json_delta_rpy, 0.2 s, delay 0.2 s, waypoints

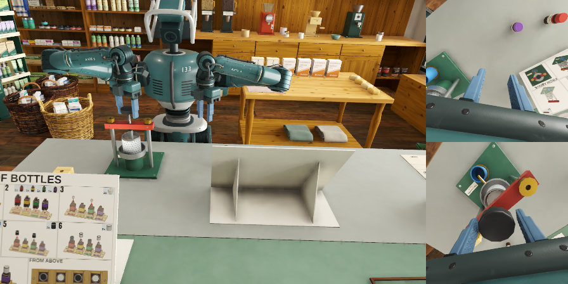R 371 -137 251, 0 0 -100, 52 85 0, 64. L 347 148 233, 0 0 -100, 70 71 0, 40. Base. Camera 1395 162 688, -88 2 -47, 0 100 3

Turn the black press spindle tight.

{"right": {"position": {"x": -0.1, "y": 0.6, "z": 0.3}, "rotation": {"roll": 0.0, "pitch": 0.0, "yaw": 51.7}}, "left": {"position": {"x": -0.1, "y": -0.3, "z": 0.3}}, "base": {"forward": 0.0, "left": -0.1, "turn_left": 0.0}}
